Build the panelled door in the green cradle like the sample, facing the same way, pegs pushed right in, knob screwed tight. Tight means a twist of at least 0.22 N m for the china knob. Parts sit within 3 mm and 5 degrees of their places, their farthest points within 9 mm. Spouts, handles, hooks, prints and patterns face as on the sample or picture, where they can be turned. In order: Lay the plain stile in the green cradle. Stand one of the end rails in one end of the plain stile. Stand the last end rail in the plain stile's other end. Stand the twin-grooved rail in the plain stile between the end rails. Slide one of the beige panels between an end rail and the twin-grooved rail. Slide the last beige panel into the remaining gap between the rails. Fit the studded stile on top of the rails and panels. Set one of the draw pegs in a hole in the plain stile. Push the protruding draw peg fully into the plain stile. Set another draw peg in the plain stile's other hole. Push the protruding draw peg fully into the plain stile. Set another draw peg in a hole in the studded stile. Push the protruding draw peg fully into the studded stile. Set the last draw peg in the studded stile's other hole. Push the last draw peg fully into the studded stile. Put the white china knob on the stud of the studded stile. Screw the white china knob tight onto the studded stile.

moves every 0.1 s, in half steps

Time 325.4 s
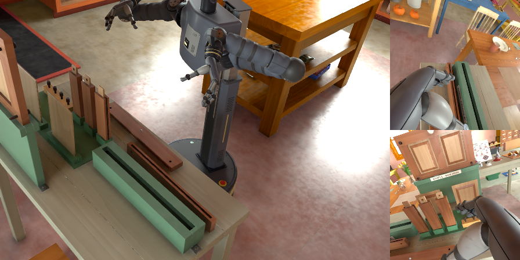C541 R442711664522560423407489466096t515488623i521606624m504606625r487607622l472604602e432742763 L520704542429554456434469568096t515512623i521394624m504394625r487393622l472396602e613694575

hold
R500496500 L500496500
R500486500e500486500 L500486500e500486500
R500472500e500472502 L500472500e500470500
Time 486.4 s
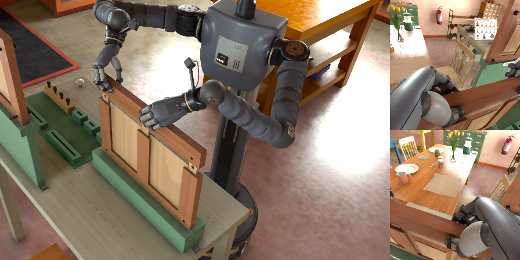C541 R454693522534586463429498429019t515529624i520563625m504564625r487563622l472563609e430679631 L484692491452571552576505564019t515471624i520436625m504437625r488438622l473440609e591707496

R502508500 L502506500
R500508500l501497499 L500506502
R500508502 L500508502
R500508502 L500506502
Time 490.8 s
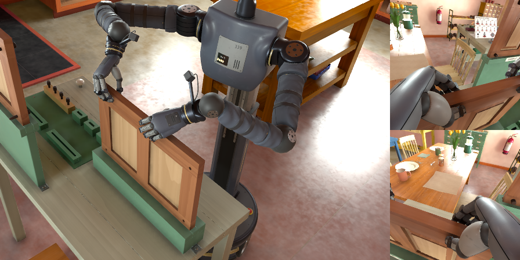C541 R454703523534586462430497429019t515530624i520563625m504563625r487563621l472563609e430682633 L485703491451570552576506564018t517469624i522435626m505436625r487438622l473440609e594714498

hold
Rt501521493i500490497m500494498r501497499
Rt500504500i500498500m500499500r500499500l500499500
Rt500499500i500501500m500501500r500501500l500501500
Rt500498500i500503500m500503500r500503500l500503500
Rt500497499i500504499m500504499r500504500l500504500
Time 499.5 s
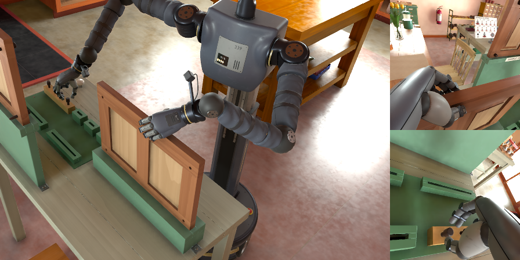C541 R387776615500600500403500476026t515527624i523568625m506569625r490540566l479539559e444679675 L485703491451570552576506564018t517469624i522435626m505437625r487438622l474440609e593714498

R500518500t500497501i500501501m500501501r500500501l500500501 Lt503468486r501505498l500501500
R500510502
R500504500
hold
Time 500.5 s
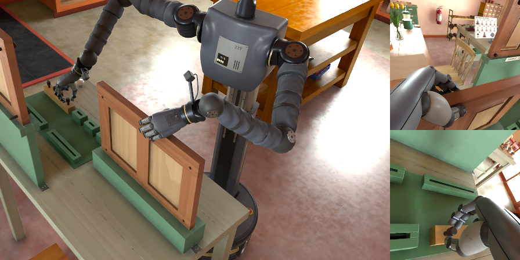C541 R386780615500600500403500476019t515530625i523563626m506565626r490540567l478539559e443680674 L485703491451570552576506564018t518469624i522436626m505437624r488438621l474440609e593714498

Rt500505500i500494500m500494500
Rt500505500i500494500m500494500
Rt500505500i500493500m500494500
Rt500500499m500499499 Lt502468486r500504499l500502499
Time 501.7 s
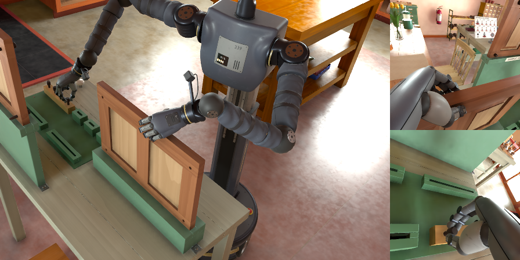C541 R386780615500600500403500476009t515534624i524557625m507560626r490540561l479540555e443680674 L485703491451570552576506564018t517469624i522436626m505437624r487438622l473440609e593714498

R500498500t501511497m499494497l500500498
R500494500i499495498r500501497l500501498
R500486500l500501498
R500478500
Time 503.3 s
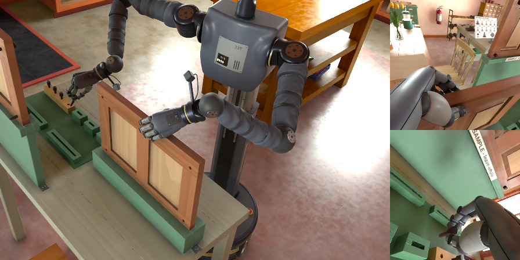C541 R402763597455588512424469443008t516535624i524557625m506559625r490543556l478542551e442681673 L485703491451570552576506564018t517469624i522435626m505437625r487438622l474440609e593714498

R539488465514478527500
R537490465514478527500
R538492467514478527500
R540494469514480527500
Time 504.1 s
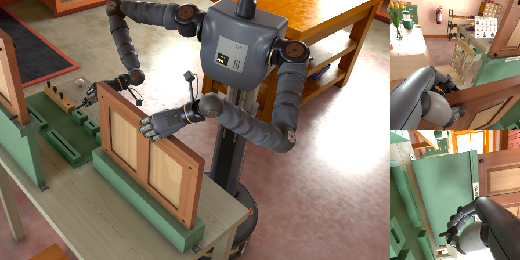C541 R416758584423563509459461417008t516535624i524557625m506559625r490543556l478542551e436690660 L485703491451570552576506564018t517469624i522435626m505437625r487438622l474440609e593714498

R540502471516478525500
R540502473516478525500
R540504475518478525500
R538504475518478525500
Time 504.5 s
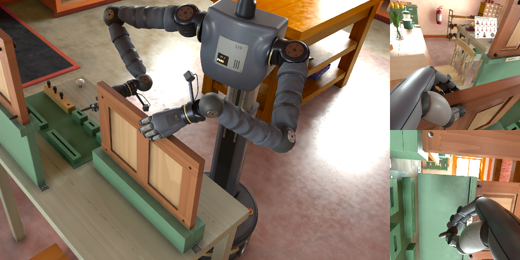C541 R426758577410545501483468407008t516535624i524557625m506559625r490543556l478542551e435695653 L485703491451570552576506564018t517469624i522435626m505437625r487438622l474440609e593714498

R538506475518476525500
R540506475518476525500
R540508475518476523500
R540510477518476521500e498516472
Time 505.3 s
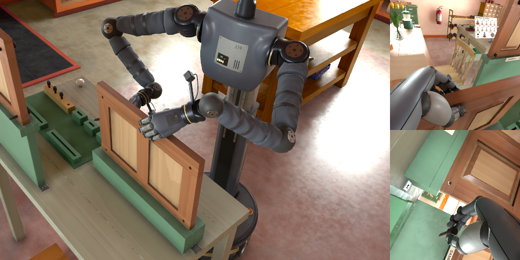C541 R443761566405516474525494403008t516535624i524557625m506559625r490543556l478542551e434704643 L485703491451570552576506564018t517469624i522435626m505437625r487438622l474440609e593714498

R540518477518474521500
R540518477517472519500
R538520477517472519500
R536520477515472519500e504512496
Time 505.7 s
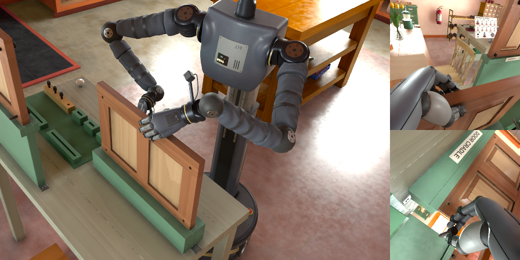C541 R452765560410506457543511411008t516535624i524557625m506559625r490543556l478542551e434706639 L485703491451570552576506564018t517469624i522435626m505437625r487438622l474440609e593714498

R536522475515470517500e501506492
R536524475515470517500e501506490
R534522473515470517500e502506494
R528522474513472515500e502506498
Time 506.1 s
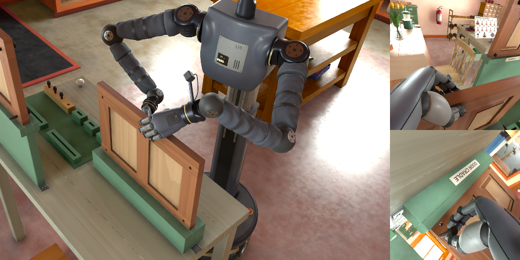C541 R460769554421501439559527424008t516535624i524557625m506559625r490543556l478542551e435708637 L485703491451570552576506564018t517469624i522435626m505437625r487438622l474440609e593714498

R518518475511478511500e500502494
R508514477509484507500
R500508480504488506500
R495504484
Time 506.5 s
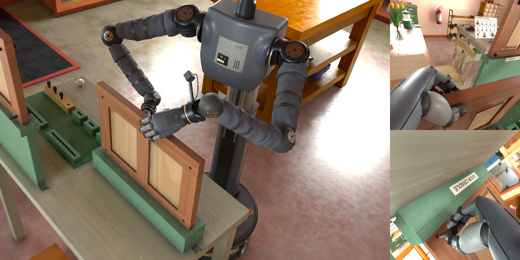C541 R462772549428500431565534432008t516535624i524557625m506559625r490543556l478542551e435708636 L485703491451570552576506564018t517469624i522435626m505437625r487438622l474440609e593714498

R495502490
hold
hold
R494500496
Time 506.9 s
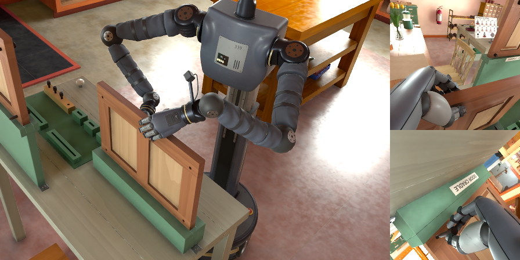C541 R461772548428500430565534432008t516535624i524557625m506559625r490543556l478542551e435708635 L485703491451570552576506564018t517469624i522435626m505437625r487438622l474440609e593714498

R492500495
R487498491
R487498489502500500500t500513496
R489500489
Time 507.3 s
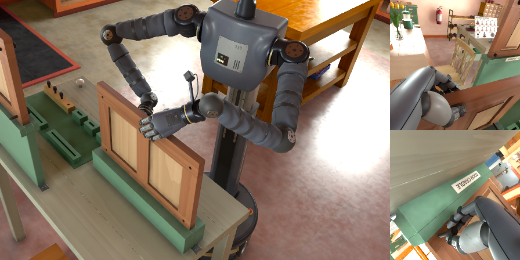C541 R459772546428500430565534433008t515535624i524557625m506560625r490543556l478542551e434707635 L485703491451570552576506564018t517469624i522435626m505437625r487438622l474440609e593714498

R489502491
R489500491
R487500489
hold
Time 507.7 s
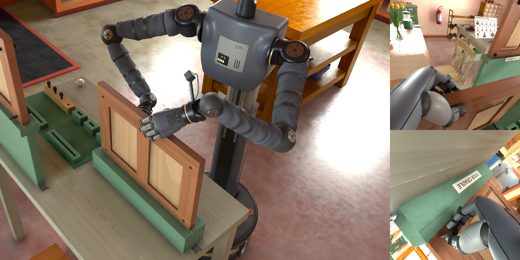C541 R458772545428501430566535433008t515535624i523556625m506559625r490543556l478542551e434707635 L485703492451570552576506564018t517469624i522435626m505436625r487438622l474440609e593714498

R492500495m500494498
R498500500
R500500502
Lt501468486i498519493r501505498l500501499
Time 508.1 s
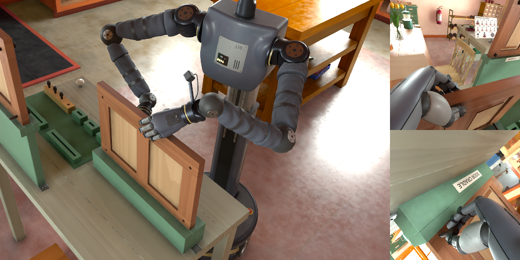C541 R458772545428500430565534433008t515535624i523556625m506559625r490543556l478542551e434707635 L485703491451570552576506564018t517469624i522436626m505437625r487438622l474440609e593714498

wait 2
Rt500507498i499497499m500497499
Rt501500500i500499500m500499500
Rt500498500i500502500m500501500
Rt500497500i500503500m500503500
Rt500497500i500504500m500504500
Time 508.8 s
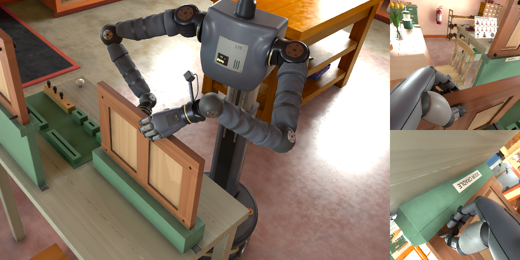C541 R458772545428500430565535433013t515532625i524559625m506561625r490543556l478542551e434707635 L485703491451570552576506564018t517469624i522436626m505437624r488438621l474440608e593714498

R500500500t500495500i500507500m500506500r500499502l500499501
Rt500496500m500503500r500497503l501497503
Rr500498506l500499504
Rr500499504l500499503
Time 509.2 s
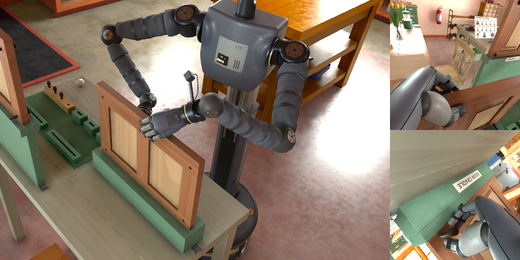C541 R458772545428500430565535433023t515528625i524565625m506566625r490540559l478540554e434707635 L485703491451570552576506564018t517469624i522436626m505437624r488438621l474440608e593714498

Rr500500503l500501504
R500500500r500500502l501499504
R502500502r500500502l501499504
R509500507r500500502
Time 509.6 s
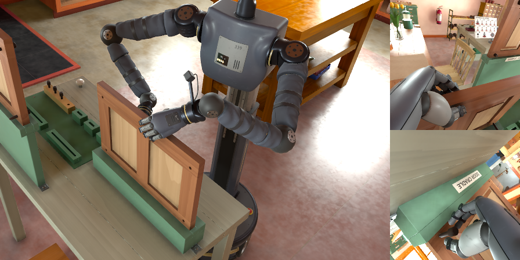C541 R458772546428500430565534433023t515528625i524565625m506566625r490540563l479539559e434707635 L485703491451570552576506564018t517469624i522436626m505437624r488438621l474440608e593714498

R517500515498498500500r500500502
R519500517r500500502
R517500517
R513502511
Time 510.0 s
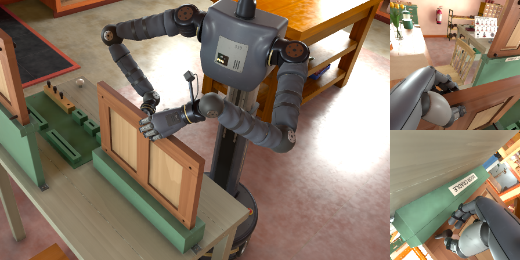C541 R462772549429500430566534433023t515528625i524565625m506566625r490540566l479539560e435708636 L485703491451570552576506564018t517469624i522435626m505437625r488438621l474440608e593714498

hold
R500500500
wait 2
Rt500506500i500495500m500495500
hold
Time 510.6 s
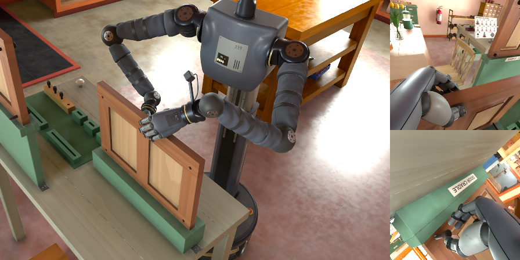C541 R463772549429500430566534433018t515530625i524563625m506563625r490540566l479539560e435709636 L485703491451570552576506564018t517469624i522435626m505437625r488438621l474440608e593714498

Rt500506500i500495500m500495500
Rt500505500i500495500m500495500
Rt500505500i500495500m500495500
Rt500505500i500495500m500495500
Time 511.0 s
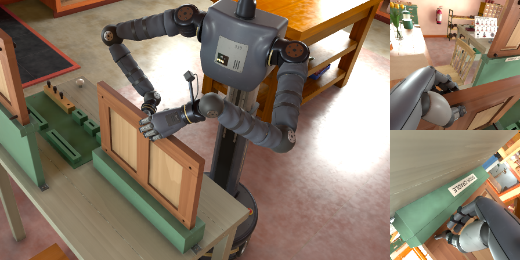C541 R463772549429500430566534433005t515537625i524557625m506557625r490540566l479539560e435709636 L485703491451570552576506564018t517469624i522435626m505437625r488438621l474440608e593714498

Rt500505500i500495500m500495500
Rt500505500i500495500m500495500
Rt500504499i500498499m500498499
Rt500508497i499496498m500496498r500500499l500500499 Lm500509497r500504499l500500501
Rt501511496i499494498m500495498r500500497l501500497
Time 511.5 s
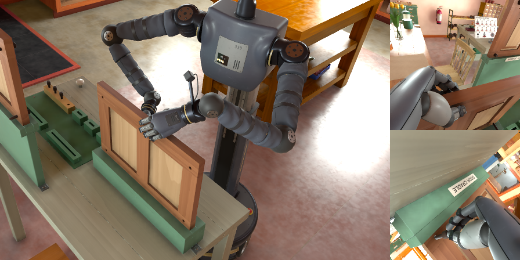C541 R463772549429500430566534433000t515543624i524552625m506552625r490540565l479539559e435709636 L485703491451570552576506564018t517469624i522435626m505437625r488438621l474439608e593714498

Rt500507498i499496499m500496499
Rt500503500i499498500m500499500r500500497l501501497 Lr500505498l500502499
R498500498t500503499r500500497l500500498
R496498496m500499499r500501498l500501498
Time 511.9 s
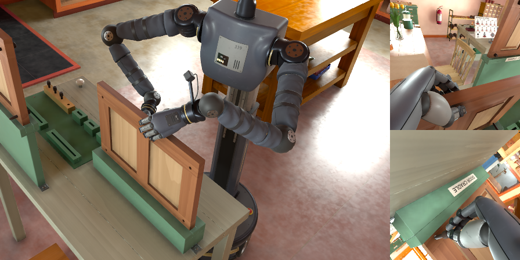C541 R463772549429500430566534433000t515543624i523552626m506551625r490540561l479539556e435709636 L485703491451570552576506564018t517470624i522436626m504437625r487438621l473440609e593714498

R491498493i500497499m500498499
R489500489e497494492
R487500489e497494490
R485500485t501506498i499497499
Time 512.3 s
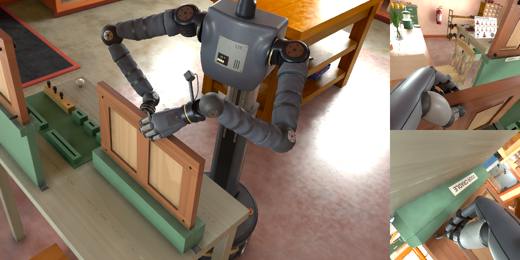C541 R462772548429500430566534433000t515542624i524551625m506550624r490541560l479540555e435708635 L485703492451570552576506564018t517469624i522436626m504437625r487438621l473440608e593714498

R483500483500502500500t501508498m500498500
R481500481i499497499m500498500
Rr500501499
hold
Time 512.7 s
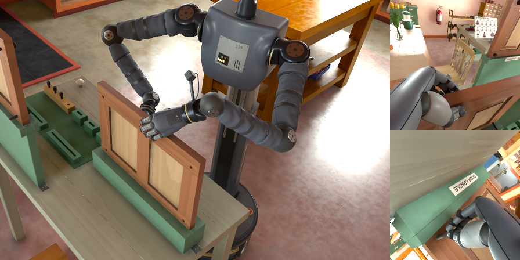C541 R461772548429501430566534433000t515543624i524551625m506550624r490541560l479540555e435708635 L485703492451570552576506564018t517469624i522436626m504437625r487438621l473440608e593714498

hold
R477500482
R474500478
R470498474
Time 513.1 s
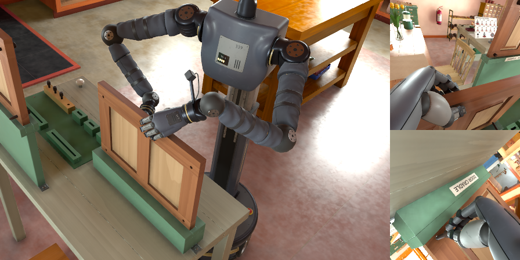C541 R461772548429501430566534433000t515543624i524551625m506549624r490541560l479540555e435708635 L485703492451570552576506564018t517469624i522435626m504437625r487438621l473440608e593714498

R464498471
R459498467
R457498465
R457500465
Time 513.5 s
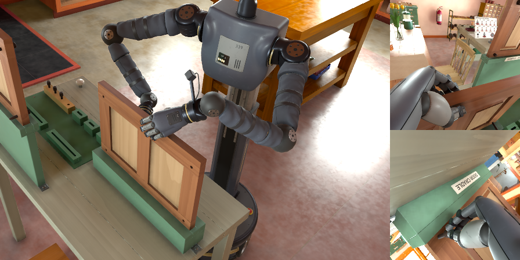C541 R459772546429501430566534433000t515543624i524551625m506549624r490541560l479540555e434707635 L485703492451570551576506564018t517469624i522436626m504437625r487438621l473440608e593714498

R459500465
R464500469
R466498471
hold
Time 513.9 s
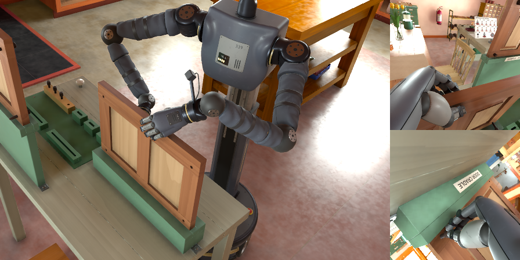C541 R457772544429501430566534433000t515543624i524551625m506549624r490541560l479540555e434707634 L485703492451570551576506564018t517469624i522436626m504437625r487438621l473440608e593714498

hold
hold
R479498484
R485498489
R494498496502500498500
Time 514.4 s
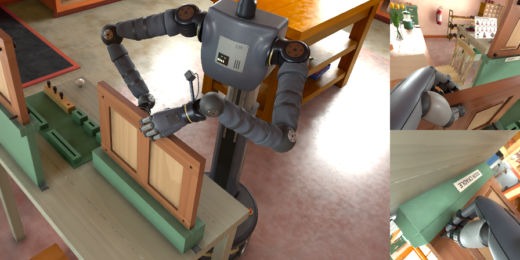C541 R457772544429500430566534433000t515543624i524551625m506549624r490541560l479540555e434707634 L485703492451570552576506564018t517469624i522436626m504437625r487438621l473440608e593714498

R500496504506500496500
R502492504513500487500 L498504498
R502490500519500481500t500508497l500500499e491466511
R502488498522500476500i499496498m500497498
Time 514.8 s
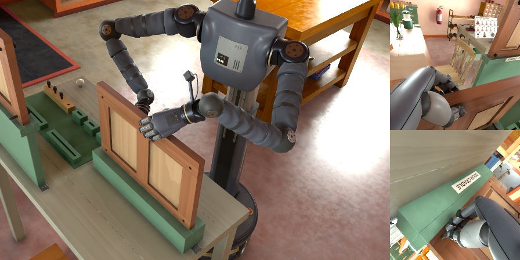C541 R457771544429515431570533436000t515543624i524551626m506551625r490541560l479540554e433703637 L485703491451570552576506564018t517469624i522436626m504437625r487438621l473440608e593714498

R500488494524500476500t501509497i499495498m500496498r499501499l500501499
R496490494521500480500t501510496r499501498l500501499
R493492492515500485500t501511496i498494498m499495498r500501498l500501498
R489496491i498495498m499496498r500501498
